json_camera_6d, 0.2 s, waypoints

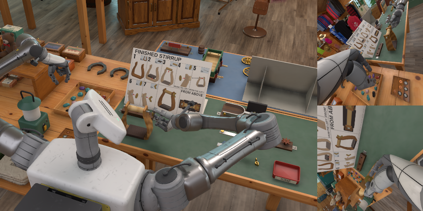R -22 35 1589, -82 -40 40, 11 57 81, 10, tips 17 32 123, 18 69 124, 7 48 68, -12 47 60. L -443 -112 1595, -3 78 63, -90 25 -35, 13, tips 15 -30 134, 16 -72 135, 7 -47 80, -11 -44 71. Base. Camera 1183, 3 -78 -63
{"right": {"position": [-0.022, 0.035, 1.589], "rotation": [0.554, -0.715, 0.426, 0.113, 0.572, 0.812], "gripper": 0.010, "thumb": [0.017, 0.032, 0.123], "index": [0.018, 0.069, 0.124], "middle": [0.007, 0.048, 0.068], "ring": [-0.012, 0.047, 0.060]}, "left": {"position": [-0.443, -0.112, 1.595], "rotation": [0.425, 0.580, -0.695, -0.905, 0.247, -0.347], "gripper": 0.013, "thumb": [0.015, -0.030, 0.134], "index": [0.016, -0.072, 0.135], "middle": [0.007, -0.047, 0.080], "ring": [-0.011, -0.044, 0.071]}, "base": [0.000, 0.000, 0.000]}

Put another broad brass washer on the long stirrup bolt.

{"right": {"position": [-0.022, 0.036, 1.589], "rotation": [0.555, -0.709, 0.435, 0.109, 0.581, 0.807], "gripper": 0.000, "thumb": [0.016, 0.043, 0.119], "index": [0.020, 0.058, 0.120], "middle": [0.007, 0.048, 0.069], "ring": [-0.012, 0.047, 0.060]}, "left": {"position": [-0.443, -0.112, 1.595], "rotation": [0.425, 0.580, -0.695, -0.905, 0.247, -0.347], "gripper": 0.014, "thumb": [0.015, -0.030, 0.134], "index": [0.016, -0.071, 0.135], "middle": [0.007, -0.047, 0.080], "ring": [-0.011, -0.044, 0.071]}, "base": [0.000, 0.000, 0.000]}
